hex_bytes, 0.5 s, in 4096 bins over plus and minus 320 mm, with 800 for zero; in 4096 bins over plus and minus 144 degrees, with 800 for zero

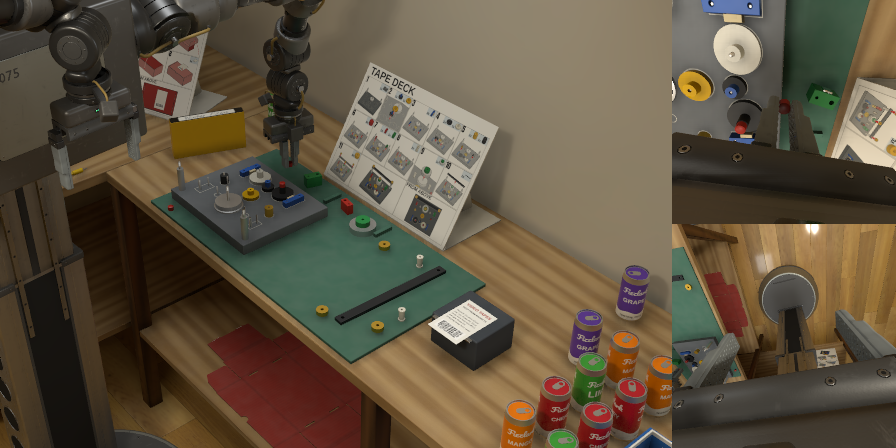R -361 801 1311, 0 100 0, -72 0 -70, 110. L -113 1241 2050, 0 100 1, 87 0 49, 13. Base. Camera 1335, 0 57 82, 100 0 0

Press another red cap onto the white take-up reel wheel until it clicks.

8008008008008008000008B16D4827800800800FFF800800800
